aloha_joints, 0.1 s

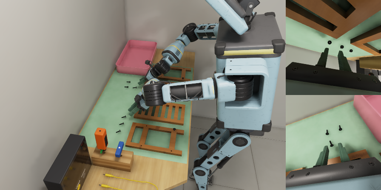R joints 82 36 -108 96 14 -54 -82, 563 -177 57, 72 4 -69, 2 -100 -3, 30. L joints 90 13 -120 89 -145 82 126, 525 127 56, 61 36 -70, -48 88 3, 30. Torso joints 498. Base. Camera 163 1034 992, 23 -73 -64, -95 -30 0
[1.566, 0.228, -2.099, 1.557, -2.532, 1.438, 2.204, 0.27, 1.427, 0.623, -1.888, 1.672, 0.245, -0.949, -1.436, 0.27, 0.498, 0.000, 0.000, 0.000]

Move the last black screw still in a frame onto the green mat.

[1.635, 0.334, -2.128, 1.799, -2.461, 1.387, 2.099, 0.27, 1.436, 0.726, -1.868, 1.822, 0.391, -1.052, -1.389, 0.27, 0.499, 0.000, 0.000, 0.000]
